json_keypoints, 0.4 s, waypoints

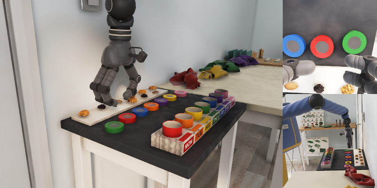R 703 235 63, 6 1 -100, -35 94 -1, 46, tips 0 -35 159, 15 33 161, -15 33 160. Camera 122 525 274, 81 -51 -28, -53 -85 1
{"arm": {"points": [695.0, 233.7, 182.3, 714.1, 204.6, 62.9, 691.4, 266.2, 62.3], "thumb": [0.0, -35.0, 158.7], "index": [15.2, 33.0, 160.5], "middle": [-15.2, 33.4, 160.3]}}

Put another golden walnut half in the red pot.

{"arm": {"points": [757.6, 308.3, 167.4, 779.2, 279.7, 48.3, 763.2, 343.3, 48.2], "thumb": [0.0, -35.4, 158.7], "index": [15.2, 33.1, 160.4], "middle": [-15.2, 33.5, 160.2]}}
